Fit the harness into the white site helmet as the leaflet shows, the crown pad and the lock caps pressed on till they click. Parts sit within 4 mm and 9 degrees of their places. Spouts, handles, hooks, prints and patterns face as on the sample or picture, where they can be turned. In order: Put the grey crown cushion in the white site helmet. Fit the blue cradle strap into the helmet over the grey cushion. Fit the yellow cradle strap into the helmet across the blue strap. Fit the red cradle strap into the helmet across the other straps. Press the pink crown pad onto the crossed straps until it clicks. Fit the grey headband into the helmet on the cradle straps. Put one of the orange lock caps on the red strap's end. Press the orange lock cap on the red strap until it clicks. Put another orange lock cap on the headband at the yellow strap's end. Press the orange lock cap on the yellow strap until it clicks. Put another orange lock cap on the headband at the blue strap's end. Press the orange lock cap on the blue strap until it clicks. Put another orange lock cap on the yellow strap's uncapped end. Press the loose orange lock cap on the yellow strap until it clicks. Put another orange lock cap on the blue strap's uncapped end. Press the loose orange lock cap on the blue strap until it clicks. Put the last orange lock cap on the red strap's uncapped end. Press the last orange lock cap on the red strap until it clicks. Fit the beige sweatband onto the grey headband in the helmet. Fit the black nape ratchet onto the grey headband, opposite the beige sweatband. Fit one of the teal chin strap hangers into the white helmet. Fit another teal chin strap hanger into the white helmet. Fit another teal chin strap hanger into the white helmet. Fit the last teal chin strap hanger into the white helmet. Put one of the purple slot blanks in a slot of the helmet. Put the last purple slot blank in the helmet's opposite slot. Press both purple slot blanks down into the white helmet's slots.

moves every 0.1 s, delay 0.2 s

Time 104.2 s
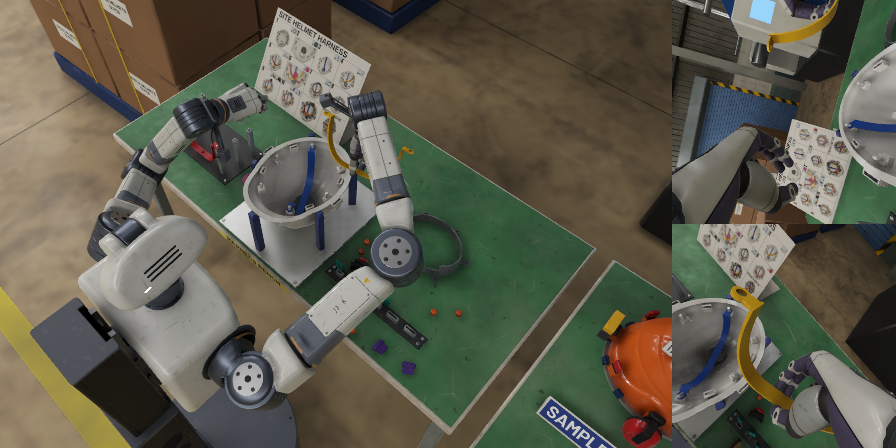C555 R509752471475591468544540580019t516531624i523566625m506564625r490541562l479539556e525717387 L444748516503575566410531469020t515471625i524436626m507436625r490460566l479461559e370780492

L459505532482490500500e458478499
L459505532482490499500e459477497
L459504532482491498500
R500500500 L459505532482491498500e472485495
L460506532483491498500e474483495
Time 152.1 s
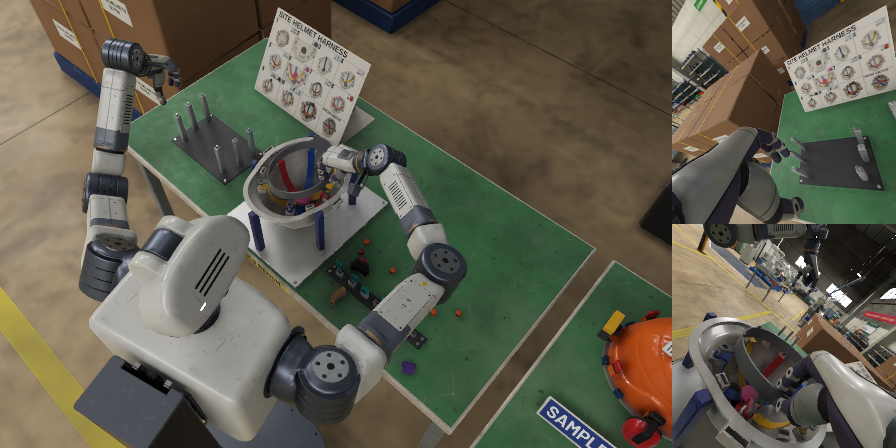C555 R492780486475595517421470554000t515542624i523554626m507555625r490542556l478542551e547737390 L386749536500600500477500403055t515488625i524418626m506418625r490460566l478461559e362752452

R500507500e499501500
R500507500e499500500
R500506500
R499505500
R499502500
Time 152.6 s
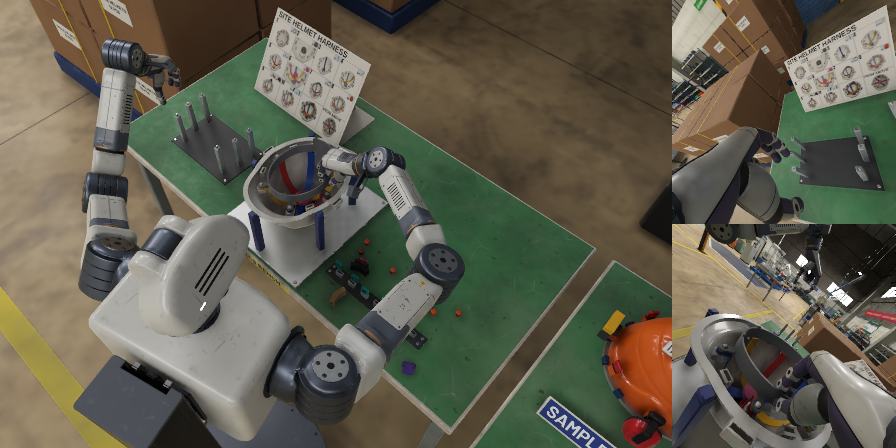C555 R492783486475596516421470554000t515542624i523554626m507555625r490542556l478542551e546738390 L386749536500600500477500403055t515488625i524418626m506418625r490460566l478461559e362752451

hold
hold
Rt502519492i498489495m498490494r500501500
Rt501508497i499495498m499496498
Rt500499500i500501500m500501500r500499500
Rt500497500i500503500m501503500r500499500
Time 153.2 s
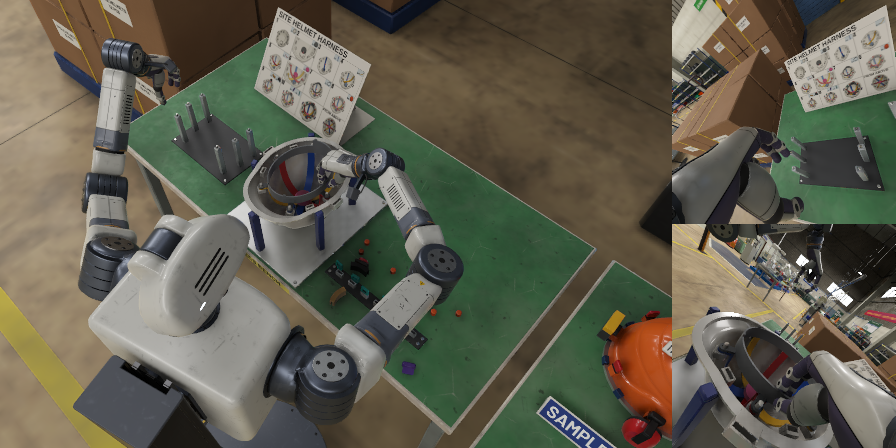C555 R491784486475596516421471554000t515541624i523554626m507555625r490542556l478542551e546738390 L386749536500600500477500403055t515488625i524418626m506418625r490460566l478461559e362752451

Rt500496500i500505500m501505500
Rt500489500i500511500m501511500r500500503l500499501
Ri500508500m500507500r500499504l501497503
Rt500494500i500504500m499503500r500501505l501498505
Rr500499505
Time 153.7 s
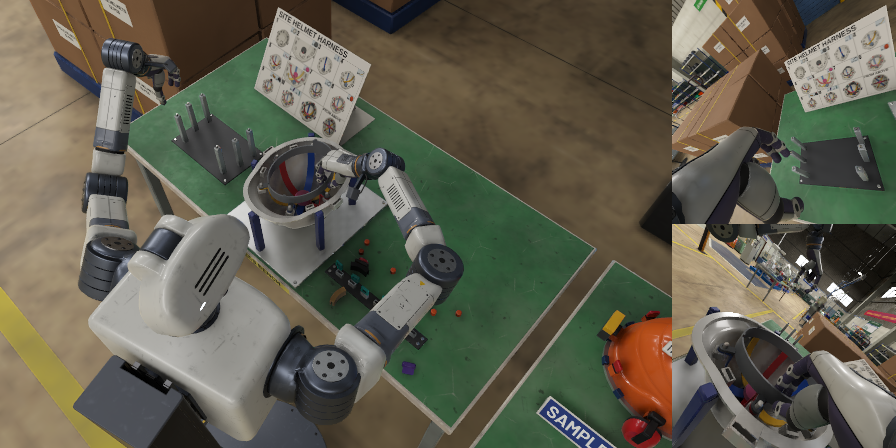C555 R491784486475596516421470554010t515536625i524560626m507561625r490541557l478541552e546738390 L386749536500600500477500403055t515488625i524418626m506418625r490460566l478461559e362752451

Rr500499504l500500502
Rr500499503l500500502
Rr500500502
Rr500500502
R500493500l500500502
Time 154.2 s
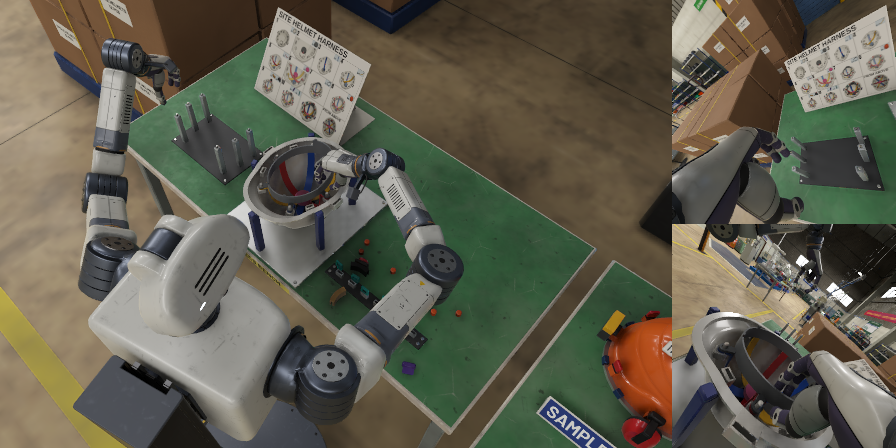C555 R491784486475596516421470554020t515530625i524564626m506564625r490540565l478539557e546738390 L386749536500600500477500403055t515488625i524418626m506418625r490460566l478461559e362752451

R500485500
R500480500
R500482500
R501488500l501500500
hold
hold
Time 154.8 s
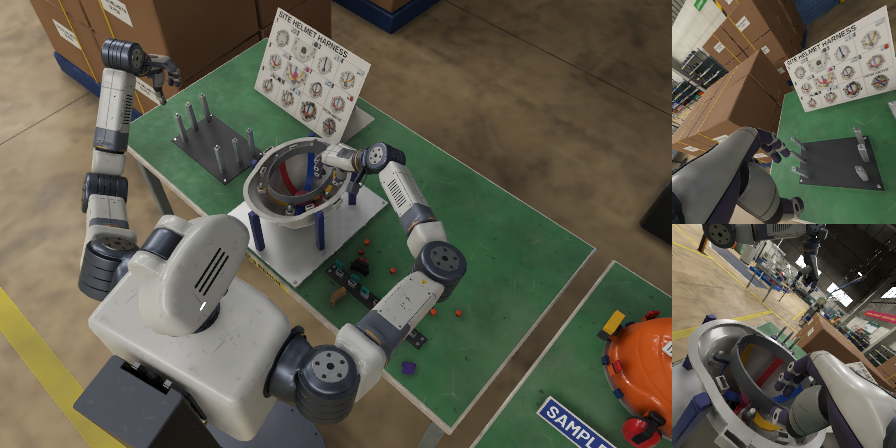C555 R491778486475596516421470554020t515530625i524564626m506564625r490540566l478539559e547735390 L386749536500600500477500403055t515488625i524418626m506418625r490460566l478461559e362752451

R500500500
hold
Ri500501500
Rt500493501i499509501m500494495
Rt500479502i498524502m499482480
Rt500467500i494533499m499479463
Rt501468498i495529497m499486461
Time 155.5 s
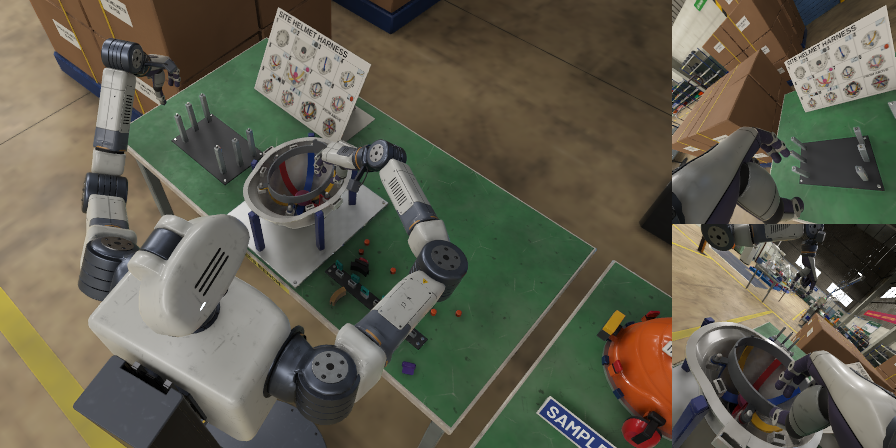C555 R492777486475596516421470554021t515528625i523567626m506563624r490540566l479539559e547735390 L386749536500600500477500403055t515488625i524418626m506418625r490460566l478461559e362752451

Rt501477496i496519496m501498471
Ri496509497m501500488
Ri497503499m501500495
Rm500500497
hold
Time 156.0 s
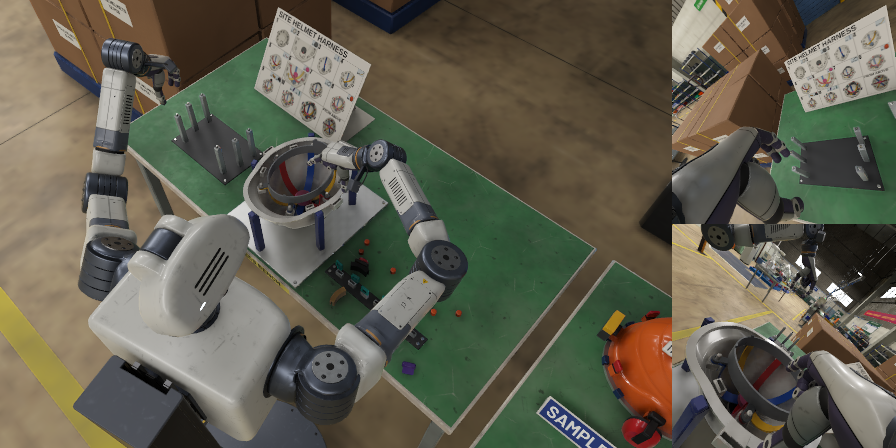C555 R492777486475596516421470554070t516490623i517605624m506543577r490540566l479539559e547735390 L386749536500600500477500403055t515488625i524418626m506418625r490460566l478461559e362752451

Rm500501499
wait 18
R508498494499504499500t500516502i500491502
R517497488498508498500t500518502i500489502
R529495480498513497500t500516501i500488501e530483474
R534494475497516497500t500512500i500489500
R537497473496517496500t499513500i500489500
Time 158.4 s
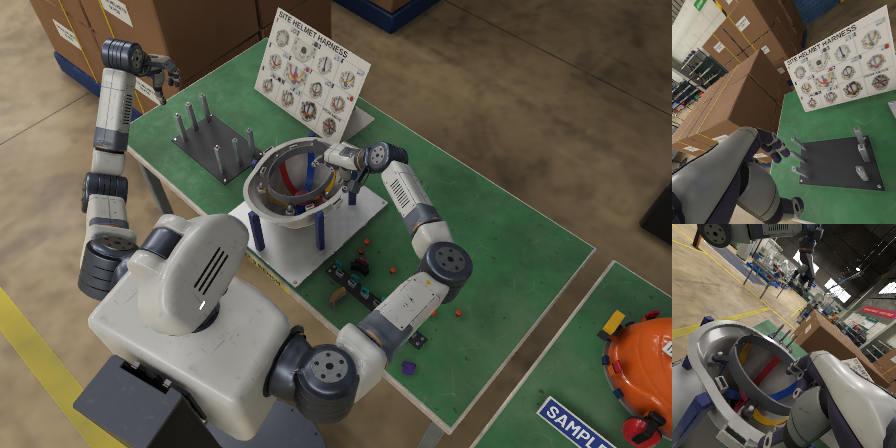C555 R493776485476596516423472557062t516496624i515600625m506544574r490540566l479539559e550733387 L386750536500600500477500403055t515488625i524418626m506418625r490460566l478461559e362752451

R534503475496516496500t499515500i500489500
R530515479496516496500t500512500i500489500
R525526482496517497500t500509500i500489500e513490481
R520538486495518497500t500501500i500489500e507492490
R514544491495518497500t500502500i500494500e501497499
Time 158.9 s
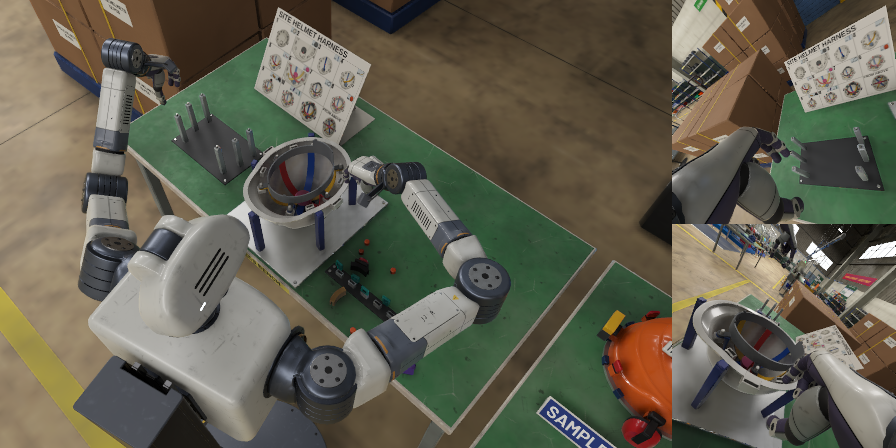C555 R511777473487598516440480578027t515520625i515580626m506544574r490540566l479539559e564725373 L386749536500600500477500403055t515488625i524418626m506418625r490460566l478461559e362752451

R509549494494518497500t500500499
R504549497495518498500t501508498i501493498m500500499r500500499
R503550498495519498500t501500500i500498500m501500500r500501500
R502549500495519498500t500505499i500493498m500500499r500500499
R501548501494518499500t501510498i501489497m500500497r500500497l500500498
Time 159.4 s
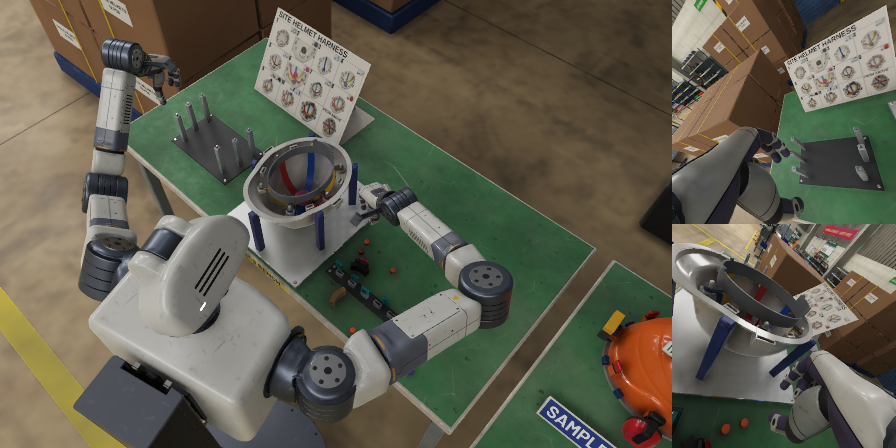C555 R518798468496599510465490593017t515525624i516570625m506544574r490540566l479539559e565725372 L386749536500600500477500403055t515488625i524418626m506418625r490460566l478461559e362752451

R500545501495517499500t499499500i499501500m500500501r500500501l500500501
R500536501496514499500i499506502r500500501l500500501e486524509
R499526501497510499500t499493502m500500502e489516507
R500513501e494507504
Re498504500
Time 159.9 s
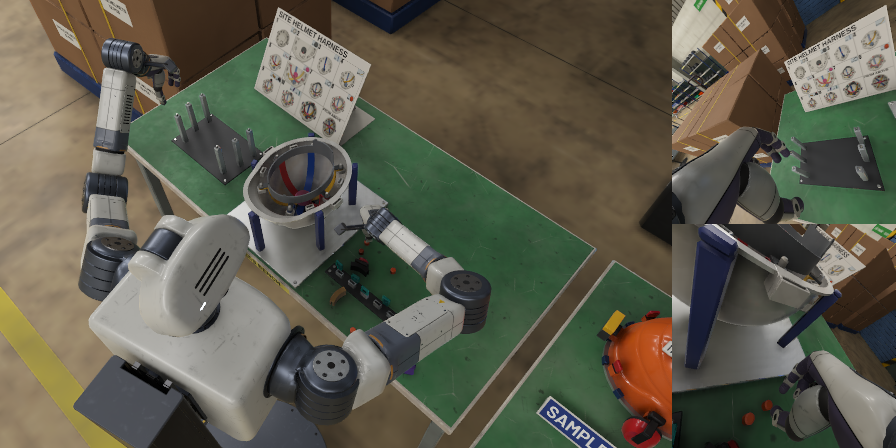C555 R519820468499600501493499600012t515528623i515566625m507543574r490540566l479539559e558740376 L386749536500600500477500403055t515488625i524418626m506418625r490460566l478461559e362752451

hold
hold
hold
R500505500t500507500i500494500
R501511500
R501514500t500506500i500494500
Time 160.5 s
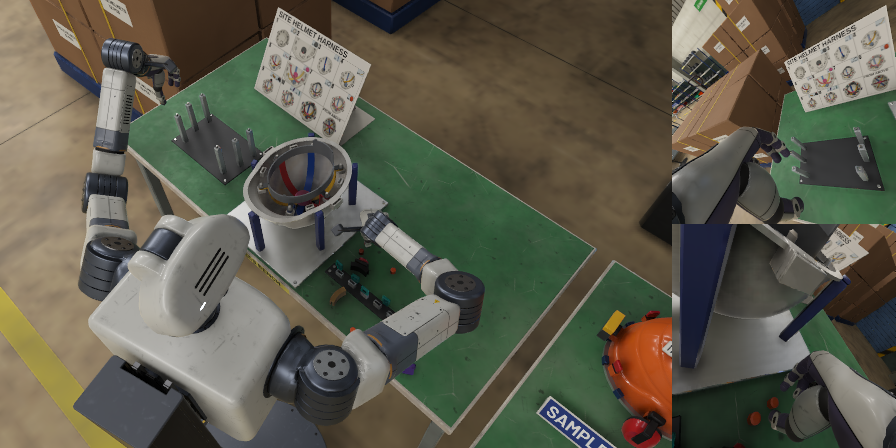C555 R519824468500600500497500600016t515525625i515569626m506543574r490540566l479539560e557742377 L386749536500600500477500403055t515488625i524418626m506418625r490460566l478461559e362752451

R500512500t500505500i500494500
R500507500t500505500i501494500
Rt500505500i501493500
Rt501504499i501495499
Rt501509496i501490496m500500498r500500498l500500498
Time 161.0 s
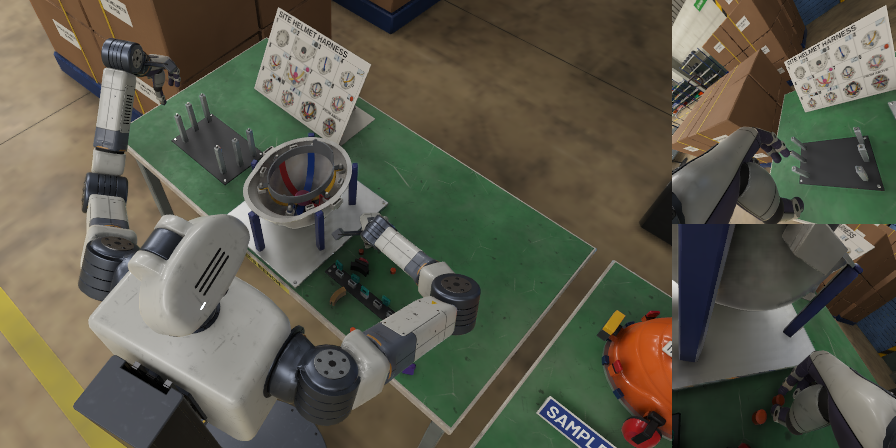C555 R519828468500600500497500600004t515533625i515561626m506543574r490540566l479539560e555745377 L386749536500600500477500403055t515488625i524418626m506418625r490460566l478461559e362752451

Rt502514495i503485494m500500497r500500497l501500497
Rt502515494m500500497
Rt501516495m500500497r500500497l501501497
Rm500500497r500500497
Rt501510497i500490496m500500497l500500498
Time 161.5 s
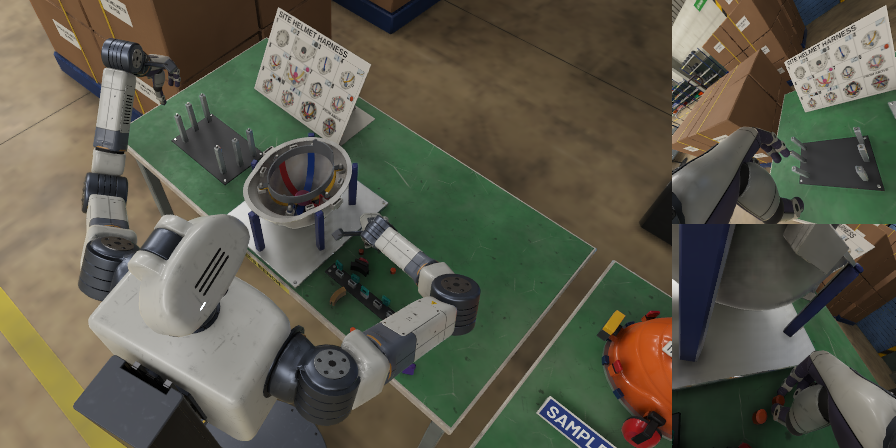C555 R519829468500600500497500600002t515534624i517558626m506543572r490540563l479539557e555745377 L386749536500600500477500403055t515488625i524418626m506418625r490460566l478461559e362752451

R500494500500502500500t502506499i500494498m500500497r500500497l500500498
R500482500500504500500t502507498m500500497l500500498
R500465501500509500500i501493498m500500497r500501498l500501498e508484499
R499451501500513500500m500501498e509478500
R497442502500517500500e507475503
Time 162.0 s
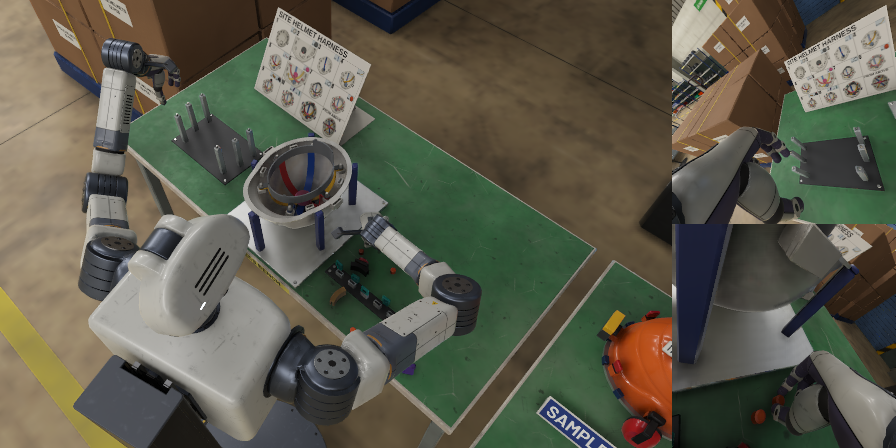C555 R519826468500600500500500600003t515534624i516559626m507544567r490540559l479540554e556744377 L386749536500600500477500403055t515488625i524418626m506418625r490460566l478461559e362752451

R494440502500519500500t501509498i501491498r499501499e503476506
R490440504500520500500t501510497i501490497m500500499l500501499e498476512
R485440506500519500500t501511497i502488496m500500498r500501499e492475519
R479445509499519500500t501512496i502487495r500501498l500501499
R471449512499519499500t501514496i502486495
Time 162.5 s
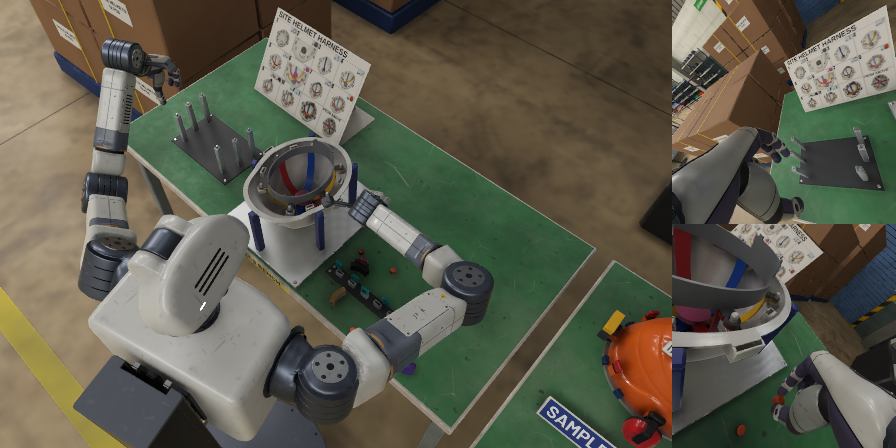C555 R517800469500600501527500596003t515534624i516560626m507545565r490541558l479541552e559733378 L386749536500600500477500403055t515488625i524418626m506418625r490460566l478461559e362752451

R463459515499519500500t501515495i502485495r500501499
R455469518500518500500e459487540
R455482518500516500500t501513496i502487496e457490537
R462495515500513499500t501508498i501492497
R475507510500511499500t501506498i501493497
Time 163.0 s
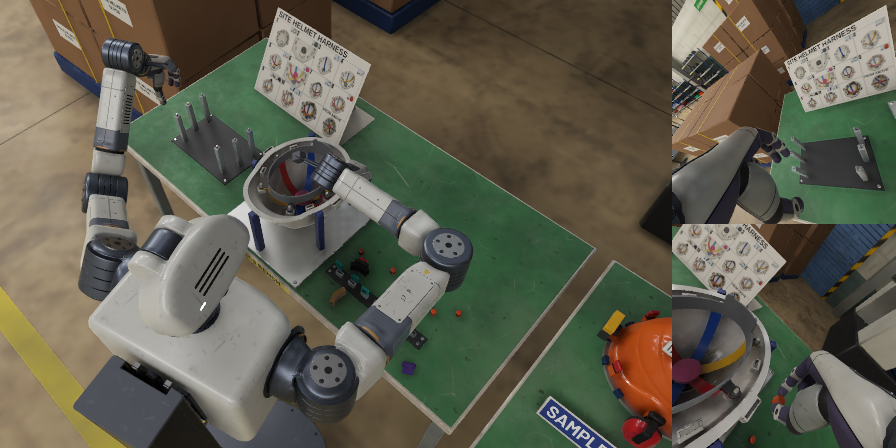C555 R505778474500600500553500585003t515534624i516559626m507545563r490543556l478542551e547725393 L386749536500600500477500403055t515488625i524418626m506418625r490460566l478461559e362752451

R487516505500508500500m500500501r500500501
R495516502500505500500t501507498i501493498l501499501
Rm500500502
R499503500
hold
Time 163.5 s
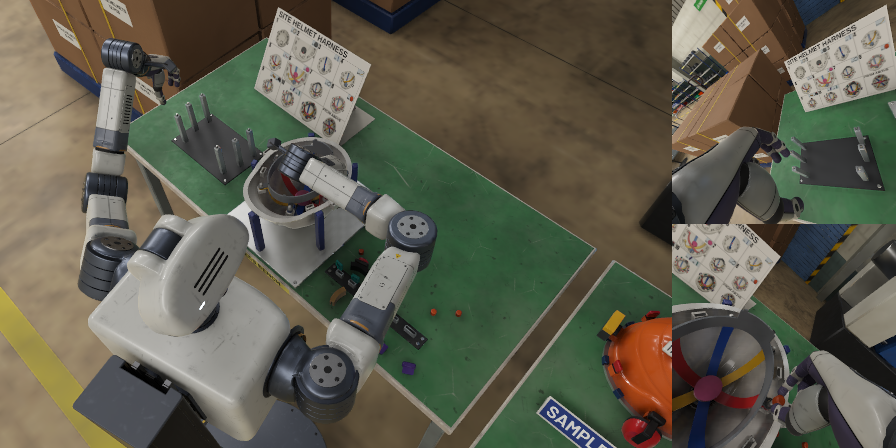C555 R491780479500600500569500572004t515534624i516559625m507545564r490543557l478542552e533726402 L386749536500600500477500403055t515488625i524418626m506418625r490460566l478461559e362752451

hold
R501500500
R501502500501500499500
R500504501
R500506501501500498500
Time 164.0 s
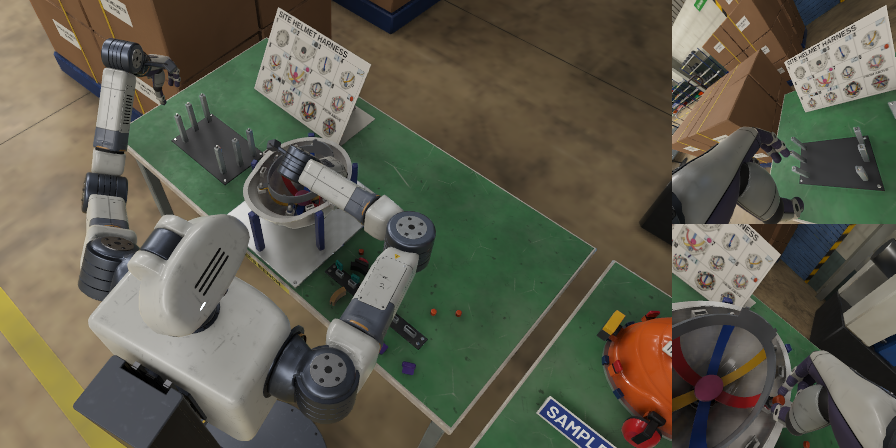C555 R491781479500600500569500572003t515534624i516560626m507545565r490543557l479541552e533726402 L386749536500600500477500403055t515488625i524418626m506418625r490460566l478461559e362752451

R500506501
R500507500
R500506500
R500504500
hold
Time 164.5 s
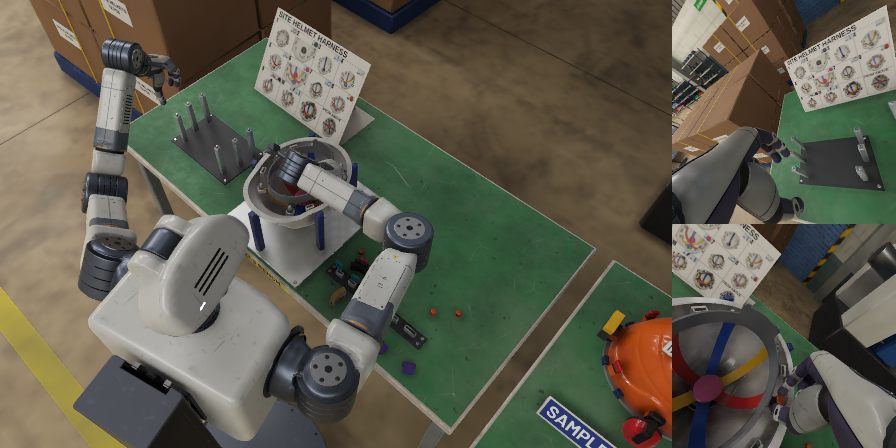C555 R491784479502600501569498572003t515534624i516560626m507545565r490543557l479541552e532728402 L386749536500600500477500403055t515488625i524418626m506418625r490460566l478461559e362752451

hold
hold
R500504500t501511497i502488496r500500501
R500508499t501516495i503483494m500500499r499500500
R499512499l500501499
R499514499t502519493i504480492m500500498r500500498
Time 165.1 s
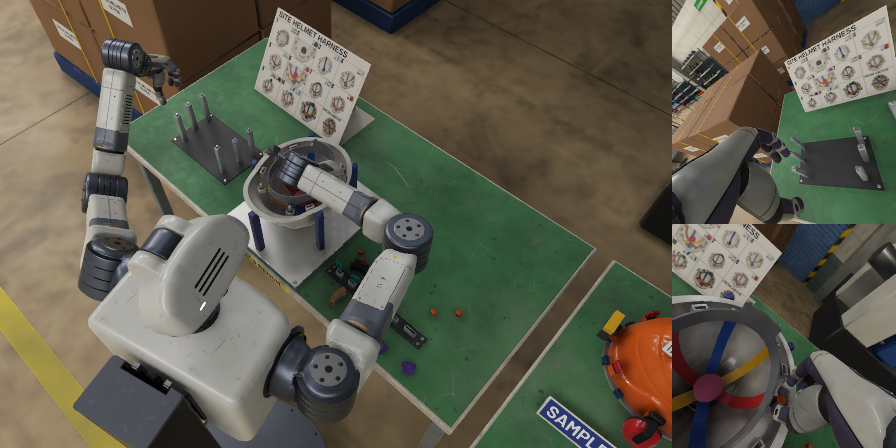C555 R491785479502600501569497572003t515534624i516559625m507545565r490543558l479541552e532728402 L386749536500600500477500403055t515488625i524418626m506418625r490460566l478461559e362752451

R500515498t502522492i504477490
R501512498t502523490i503475488r500501499
Rt502522491i502477489
Ri503476489m500500501
R501507499t502522491r500500501
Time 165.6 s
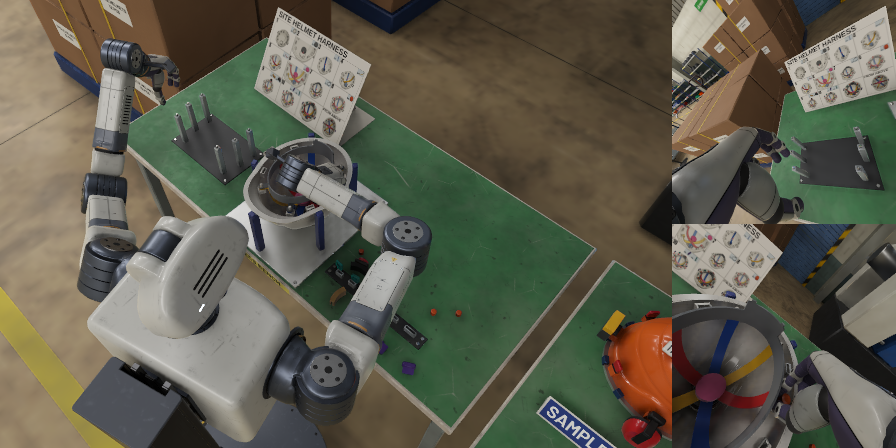C555 R490786479503600503569496572000t516538623i517557625m507545563r490543556l478542551e532730402 L386749536500600500477500403055t515488625i524418626m506418625r490460566l478461559e362752451

R502502499t502523490r500499501l500499501
R502499500e501496500
R502497500t503524489i504475488e502493500
R502497500t503526488i504474487e501496500
Re502497499
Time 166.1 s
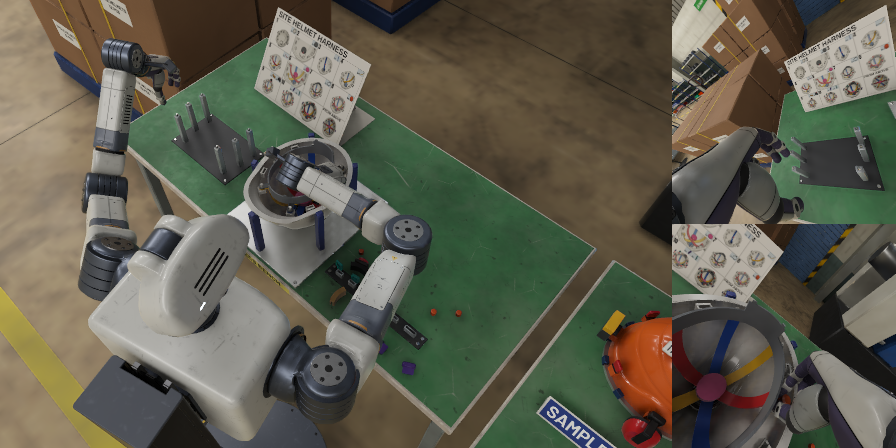C555 R490786479502600501569497572000t515537624i517556625m507545564r490542557l478541552e532730402 L386750536500600500477500403055t515488625i524418626m506418625r490460566l478461559e362752451

Rt500521490i504475487
R502499497t500519490i504475486r500501499
Rt500520490i505473485l500501499
R502502497t495494504i498505501m499499510r500498509l501498508
R502506497l501498508
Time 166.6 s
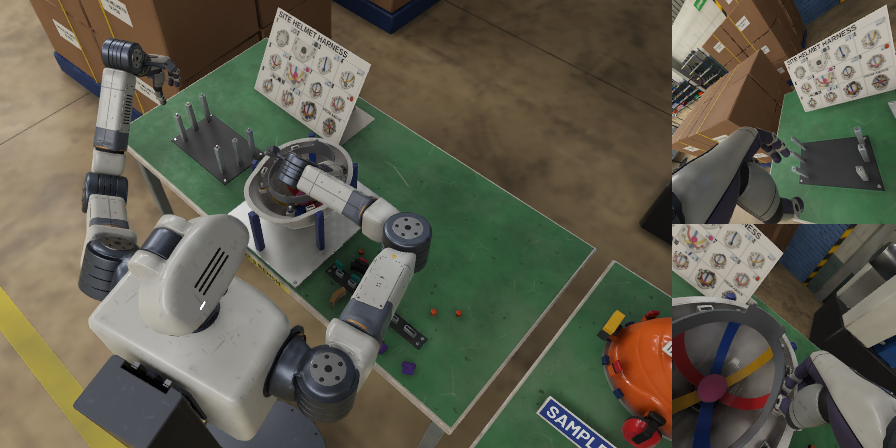C555 R490785480502600502569497573000t520547620i517553624m507545564r490543557l478541552e532728402 L386750537500600500477500403055t515488625i524418626m506418625r490460566l478461559e362752452

R501511496t495495503i499504501
R501516496t497502499i502492498m500500502r500500501l500500501
R502521496t498513493i504479491m500500497r500500497l500500498
R502524497t500523486i506468482l501500497
R501525496m500500497r500500497
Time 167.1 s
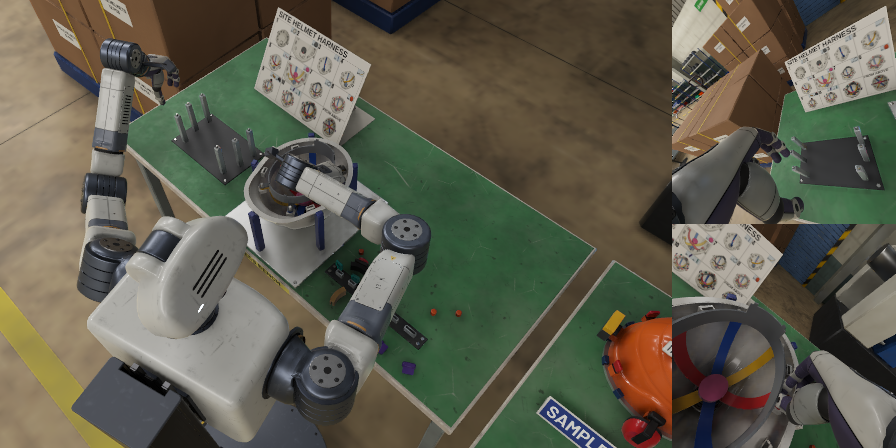C555 R490786479503600503569496572000t519549621i517555625m506543574r490540565l479539559e531729402 L385749536500600500477500403055t515488625i524418626m506418625r490460566l478461559e362752451

Rm500500497r500500497l501501497
R501520496m500500497
R501513497m500500497r500500497l500500498
R502506497m500500497r500501497l500500498
R502501498m500500497l500500498
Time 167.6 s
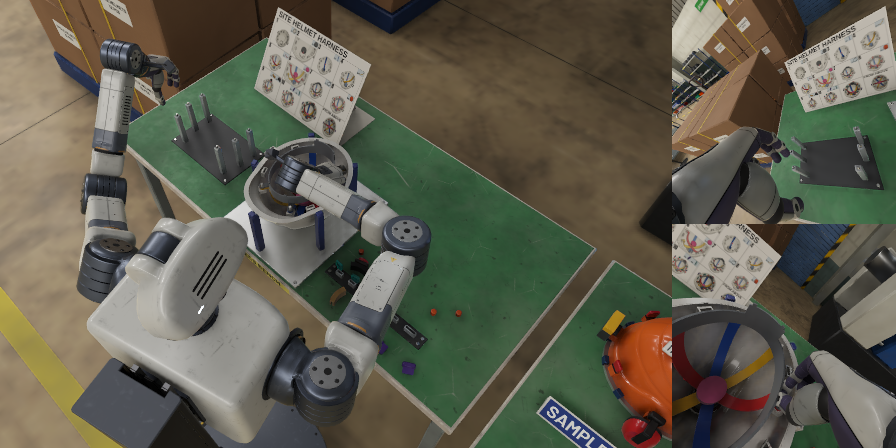C555 R490786480503600505569494572000t521550620i517554624m506544568r490540561l479540555e532730402 L386749536500600500477500403055t515488625i524418626m506418625r490460566l478461559e362752451

R503498498i506470483m500500497r500501497l500501498
Rm500500497l500501498
Rt498521488m500501498r500501498
Rl500501499
Rt493493504i499504501m500499511r500499510l500498508
